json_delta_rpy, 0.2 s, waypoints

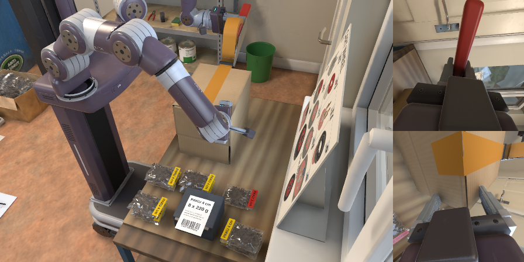R 515 -86 208, -9 79 -61, -8 61 79, 94. L 444 351 316, 100 -3 -1, 0 -26 96, 26. Base. Camera 743 -815 896, -30 66 -69, 93 36 -6

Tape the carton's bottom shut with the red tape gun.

{"right": {"position": {"x": -1.6, "y": -0.1, "z": -11.1}, "rotation": {"roll": -2.7, "pitch": 0.3, "yaw": -0.3}}, "left": {"position": {"x": 1.4, "y": -3.4, "z": -21.1}, "rotation": {"roll": -2.9, "pitch": -0.2, "yaw": -0.1}, "grip": 0.18}, "base": {"forward": 0.1, "left": 0.0, "turn_left": 0.0}}
